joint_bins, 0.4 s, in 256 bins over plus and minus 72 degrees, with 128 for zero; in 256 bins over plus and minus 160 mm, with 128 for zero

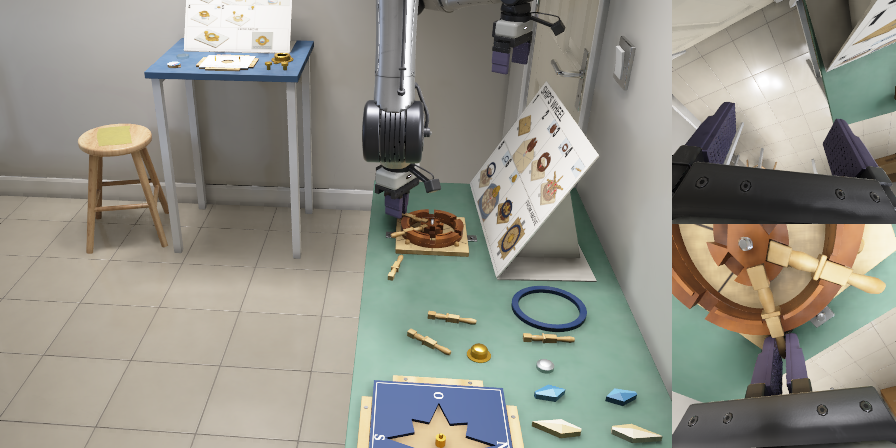R joints 0 26 -87 99 2 -73 -59, 58 -71 41, -1 0 -100, -56 -83 0, 9. L joints 5 41 -33 128 38 -103 14, 320 240 279, 0 -1 -100, -56 -83 1, 94. Torso joints 612. Base. Camera 28 -1455 770, -6 87 -49, 100 7 0

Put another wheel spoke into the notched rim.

128 128 128 127 128 129 128 58 128 128 128 128 128 128 128 255 128 128 128 128
